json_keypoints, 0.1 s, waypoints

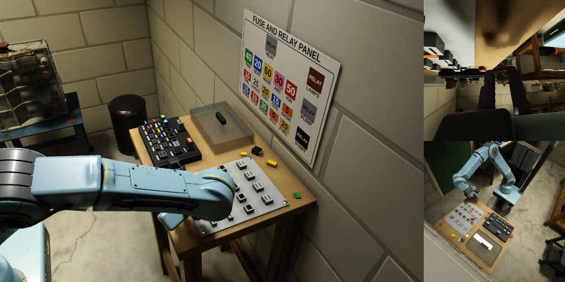R 554 -68 897, -18 63 -75, -91 -39 -11, 17. Base. Camera 425 -567 1509, 31 71 -63, 92 -40 0
{"arm": {"points": [575.1, -143.2, 988.1, 570.7, -60.1, 899.6, 536.5, -74.9, 895.4]}, "base": [0.0, 0.0, 0.000]}

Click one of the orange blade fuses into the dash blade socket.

{"arm": {"points": [564.7, -45.7, 1027.8, 567.1, 8.8, 920.4, 552.5, -3.9, 915.5]}, "base": [0.9, -0.1, 0.000]}
